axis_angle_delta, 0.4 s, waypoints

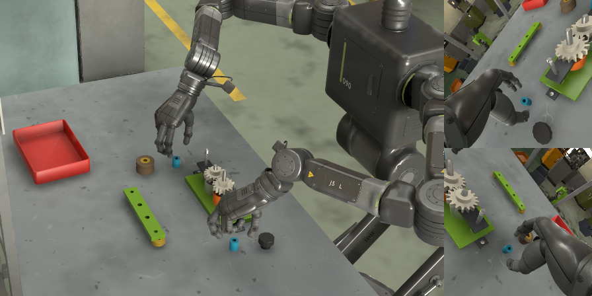R 470 -173 60, -1 0 -100, 91 41 -1, 53, tips 15 12 124, 24 80 126, 7 81 125, -10 41 65, -21 39 59. L 472 159 49, 0 0 -100, -90 43 0, 53, tips 15 -13 124, 24 -80 125, 6 -80 126, -10 -41 66, -21 -39 60. Base. Camera 1080 1219 1106, -39 -73 -57, -90 43 6

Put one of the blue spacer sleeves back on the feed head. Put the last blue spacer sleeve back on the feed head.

right position: 0.0 0.0 -1.2; rotation: 0.00 -0.85 -0.53 0.2; gripper: 5.3; thumb: 0.0 -0.1 0.0; index: 0.0 0.0 0.0; middle: 0.0 0.0 0.0; ring: 0.0 0.0 0.0; little: 0.0 0.0 -0.1
left position: 0.0 0.1 0.0; rotation: 0.86 -0.50 -0.07 0.1; gripper: 5.3; thumb: 0.0 0.1 0.0; index: 0.0 0.0 0.0; middle: 0.0 0.1 0.0; ring: 0.0 0.0 0.0; little: 0.0 0.0 -0.1
base: 0.0 0.0 0.0
